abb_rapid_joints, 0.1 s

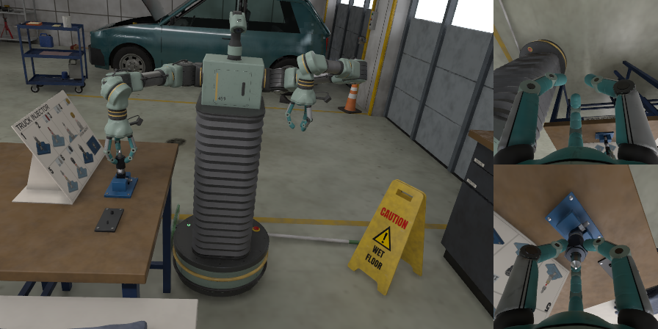R joints 90 42 -79 63 -138 124 134, 603 -371 119, 0 0 -100, 92 40 0, 27, tips 0 -21 147, 19 11 146, -19 11 146. L joints 119 54 -98 114 -110 120 46, 417 272 224, 0 0 -100, 89 45 0, 33, tips 0 24 146, 21 -12 147, -22 -13 147. Torso joints 342. Base. Camera 1850 2 711, -90 5 -42, 2 100 8
T_ROB_R: MoveAbsJ [90.2,42.0,-79.1,63.0,-138.3,124.0,133.7], vmax, fine, tool0;
T_ROB_R: g_MoveTo 27.2;
T_ROB_R: Set_thumb [0.0,-21.4,146.6];
T_ROB_R: Set_index [18.8,10.9,145.9];
T_ROB_R: Set_middle [-18.5,11.3,145.8];
T_ROB_L: MoveAbsJ [118.8,54.0,-98.2,114.1,-109.6,120.1,45.7], vmax, fine, tool0;
T_ROB_L: g_MoveTo 33.5;
T_ROB_L: Set_thumb [0.0,24.3,146.2];
T_ROB_L: Set_index [21.3,-12.5,146.9];
T_ROB_L: Set_middle [-21.8,-12.7,146.8];
Set_torso [342.1];
Set_base [0.0,0.0,0.0];

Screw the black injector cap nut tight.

T_ROB_R: MoveAbsJ [88.9,41.7,-76.1,62.8,-141.6,126.4,153.3], vmax, fine, tool0;
T_ROB_R: g_MoveTo 12.4;
T_ROB_R: Set_thumb [0.0,-7.3,140.4];
T_ROB_R: Set_index [3.2,2.1,137.8];
T_ROB_R: Set_middle [-4.4,-0.2,137.9];
T_ROB_L: g_MoveTo 33.7;
T_ROB_L: Set_thumb [0.0,24.4,146.1];
T_ROB_L: Set_index [21.2,-12.6,147.0];
T_ROB_L: Set_middle [-22.2,-12.8,146.5];
Set_base [0.1,0.0,0.0];
